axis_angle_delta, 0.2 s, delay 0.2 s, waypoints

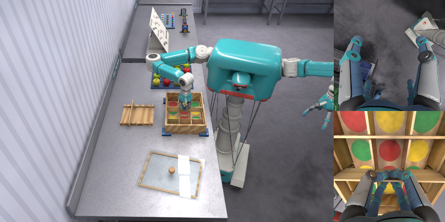R 360 -282 71, -4 0 -100, -43 -90 2, 2, tips 0 -8 122, 8 0 122, 0 8 123, -7 0 123. L 467 388 295, 1 0 -100, 0 -100 0, 126, tips 0 73 123, 73 0 123, 0 -73 123, -73 0 123. Base. Camera 1463 3 1067, -70 -26 -67, -34 94 0

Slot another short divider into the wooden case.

right position: 0.0 0.0 -3.0; rotation: -0.09 -0.09 -0.99 0.4; gripper: 0.0; thumb: 0.0 2.7 -2.2; index: -3.7 0.0 -3.9; middle: -0.1 -3.9 -4.0; ring: 3.9 0.0 -4.1
left position: -0.1 -0.1 0.0; rotation: 0.33 0.93 0.14 0.4
base: 0.0 0.0 0.0
